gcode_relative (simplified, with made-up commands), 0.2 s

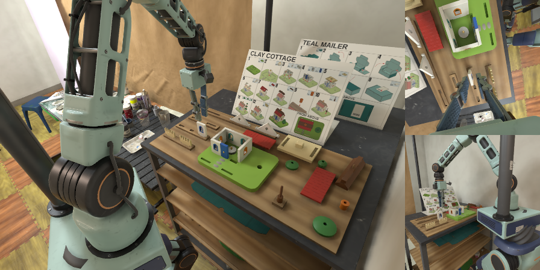R 394 325 142, -1 -1 -100, -93 -37 1, 24. Base. Camera 113 -353 598, 30 74 -61, 89 -45 -11

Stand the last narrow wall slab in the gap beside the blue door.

G91 G1 X0.3 Y17.2 Z-19.2
